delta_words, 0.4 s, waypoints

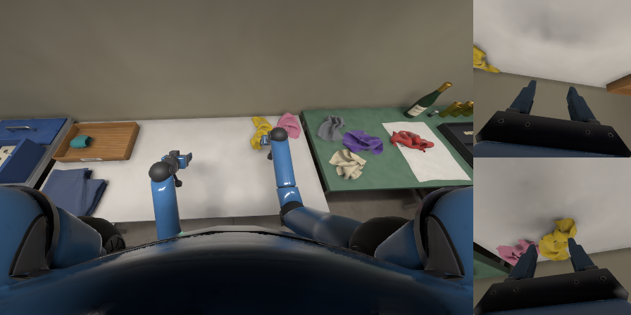R 175 734 520, -1 88 47, -100 0 -3, 61. L -258 653 385, 0 71 71, -100 0 0, 61. Base. Head 0 60. Camera 861, 0 87 50, 100 0 0

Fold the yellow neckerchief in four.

R left 6 down 18 away 9 tipnear 4 ccw 3 close 8 L right 0 B500500500
